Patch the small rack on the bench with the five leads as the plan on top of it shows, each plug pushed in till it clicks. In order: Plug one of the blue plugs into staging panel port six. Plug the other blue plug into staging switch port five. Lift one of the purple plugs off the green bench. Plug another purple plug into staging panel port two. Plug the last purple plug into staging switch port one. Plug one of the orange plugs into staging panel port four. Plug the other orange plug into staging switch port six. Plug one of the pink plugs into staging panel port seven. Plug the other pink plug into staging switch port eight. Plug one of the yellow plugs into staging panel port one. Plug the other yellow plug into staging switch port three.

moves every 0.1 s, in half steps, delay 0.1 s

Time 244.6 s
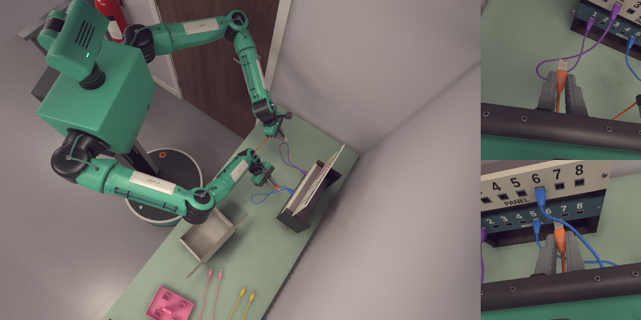C570 R555811331568557453443500418012e472728293 L562790387552583478462500408012e502718482

hold
hold
hold
hold
hold
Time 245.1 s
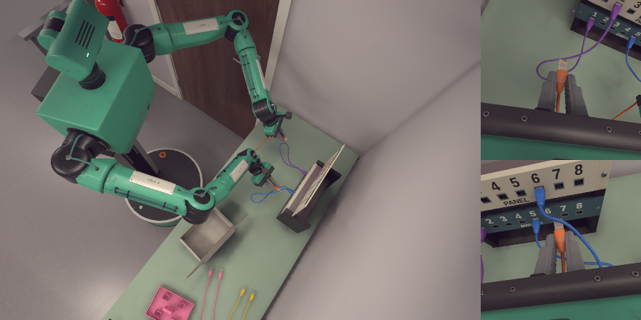C570 R556811331568557453443499418012e472728293 L562790387552583478462500408012e502718482

hold
hold
R504512503
R509530507
R511536510
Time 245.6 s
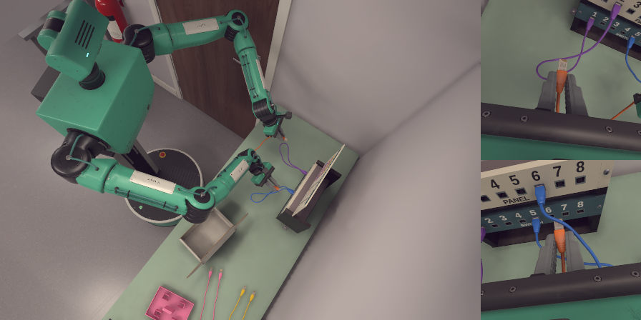C570 R557815332567557453443499418012e472731296 L562790387552583478462500408012e502718482

R513532508
R513528506
R514526502
R514522500
R514518500500498498500
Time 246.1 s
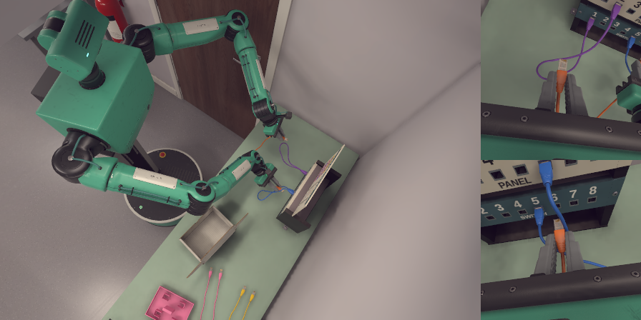C570 R562823333568557453443499418012e471738303 L562790387552583478462500408012e502718482

R514516502
R512512500
R506506499
R498500498
hold
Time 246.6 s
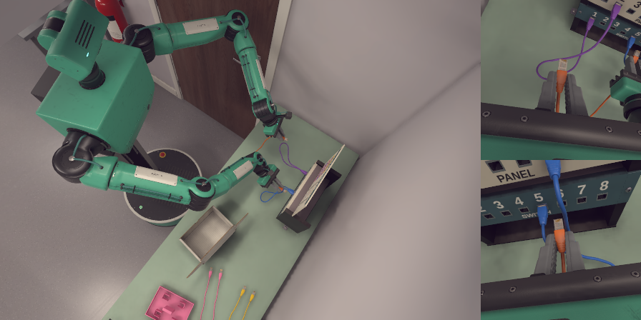C570 R564826334568556453444500417012e471741306 L562790387552583478462499408012e502718482

hold
hold
R503500505
R507500509
R509500509
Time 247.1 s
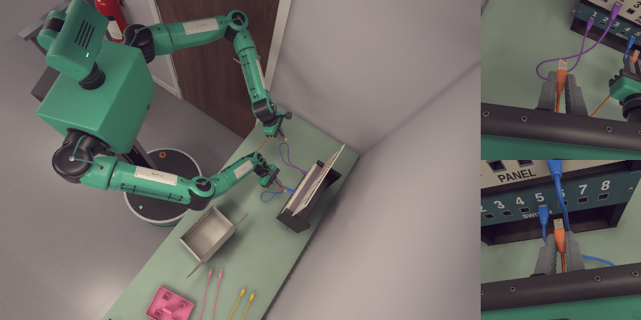C570 R566826335568556453444499417012e471741308 L562790387552583478462500408012e502718482

R509500507
hold
hold
hold
hold
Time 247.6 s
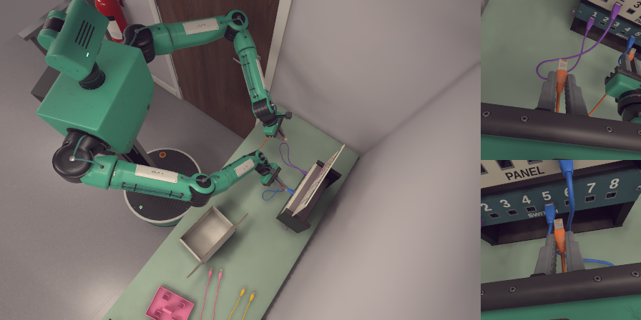C570 R567826336568556453444500417012e471742310 L562790387552583478462500408012e502718482

R502498484498492500500
R504500470496486499500e503492478
R505500462494484497500
R505502464494484497500
R508502475496490499500
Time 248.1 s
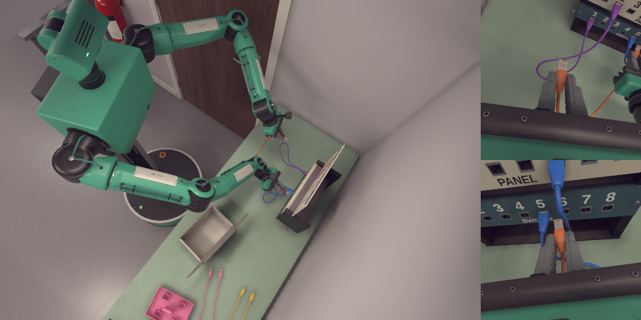C570 R568827329574554460455496411012e471740303 L562790386552583478462500408012e502718482

R512498484
R509498493
hold
hold
hold
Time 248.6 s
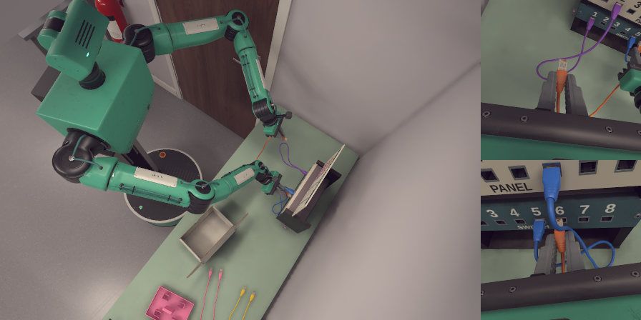C570 R570827327574554460455496411012e471740303 L562790387552583478462499408012e502718482

hold
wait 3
R497498495
R497500494
R495502491
R495502493
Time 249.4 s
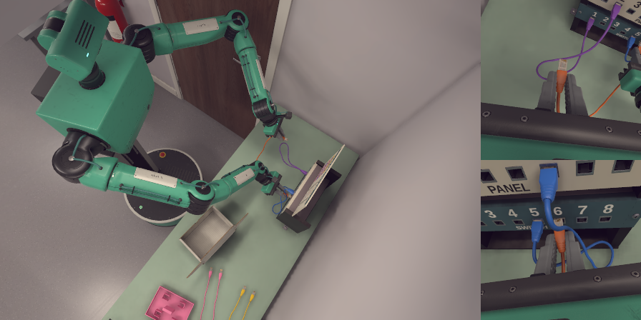C570 R570827327574554460455496411012e471740303 L562790387552583478462500408012e502718482

R495504493
hold
R497500494502502500500
R499500494504502503500
R501498494505504507500
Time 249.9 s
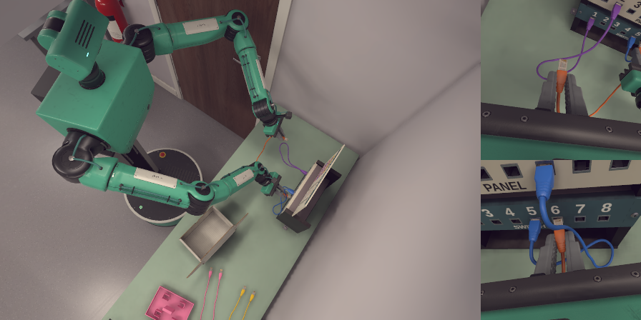C570 R570827326574554461455497411012e470740302 L562790387552583478462499407012e502718482

R503496496509510511500
R505494497514514516500
R504492499516516518500
R506490499514516518500
R505490497509510511500
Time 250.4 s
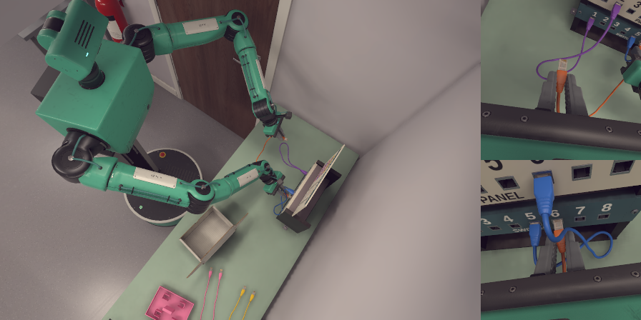C570 R571827327561568459446499416012e471739305 L562790387552583478462500408012e502718482

R503492496
hold
hold
R509494491
R516494488
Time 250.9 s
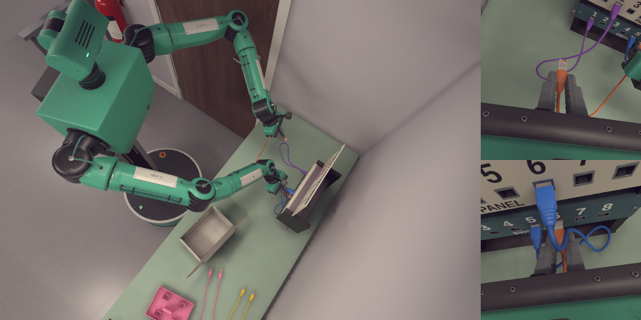C570 R571826327558571460443499418012e471739305 L562790387552583478462500408012e502718482

R520494485
R523494483
R525496483
R527496480
hold
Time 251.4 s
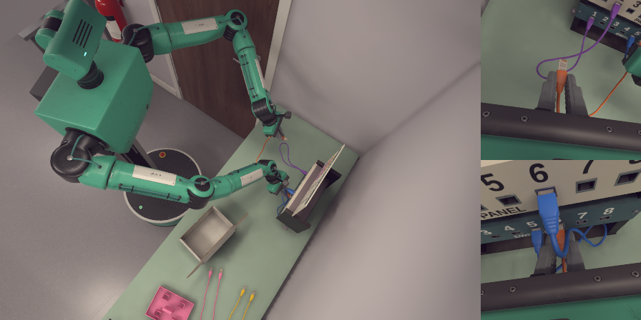C570 R573826326557572459443499418013e471740308 L562789387552583478462500408012e502718482

R516496486499498496500
R509496491
R501496496
R498498498
R498498500
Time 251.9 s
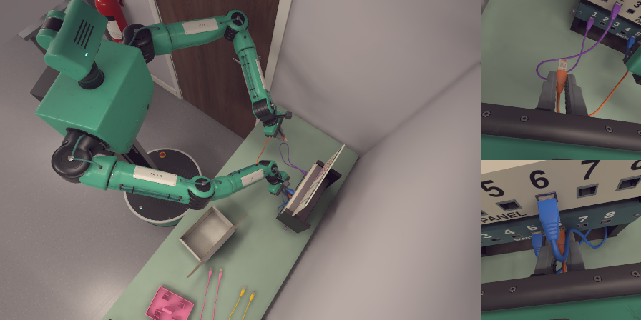C570 R573826325557571460443499418012e472739306 L563790386552583478462500408012e502718482

hold
hold
hold
hold
R498498500500498500510
hold
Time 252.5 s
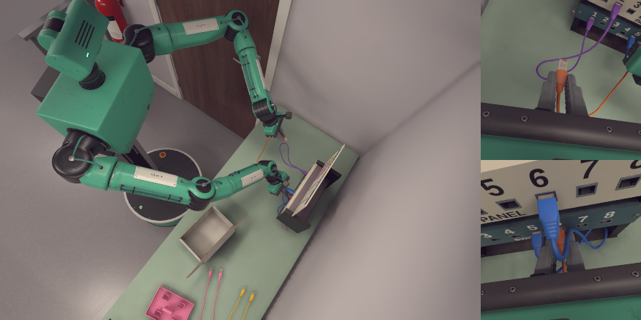C570 R573826325558571459443499418012e471739306 L562790387552583478462500408012e502718482

hold
hold
R490492503
R479480509500500498500e506482489
R467468518
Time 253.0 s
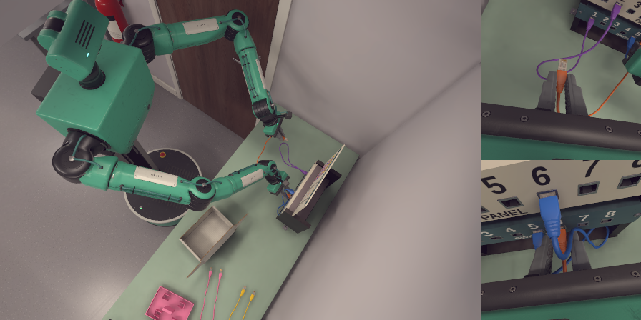C570 R572825327558571460443499418022e472737304 L562790387552583478462499408012e502718482

R458460524
R456458526
R456462524
R462466523
R467470520
